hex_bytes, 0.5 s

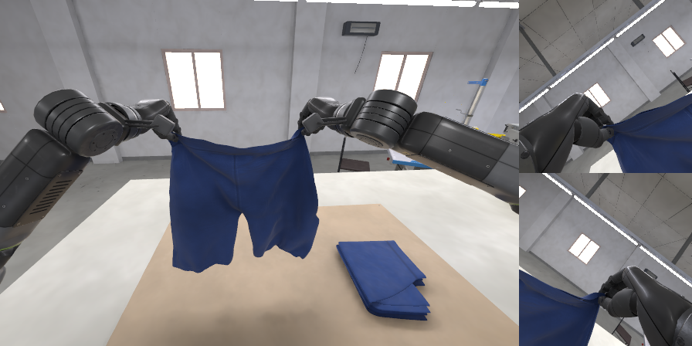R 122 118 510, -18 71 69, -18 -71 68, 0, tips 18 47 123, 23 61 126, 6 43 124, -12 47 122, -28 49 109. L -215 121 486, 6 72 70, -7 70 -71, 0, tips 16 -38 125, 22 -51 126, 3 -46 125, -12 -47 122, -28 -49 109. Base. Head -4 25. Camera 715, 0 43 91, 100 0 0

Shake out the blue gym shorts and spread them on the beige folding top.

800800800800800800FF98008008008008008008008008008008008008008008007FB801800800800800FFF800800800800800800800800800800800800800800800800800800800800
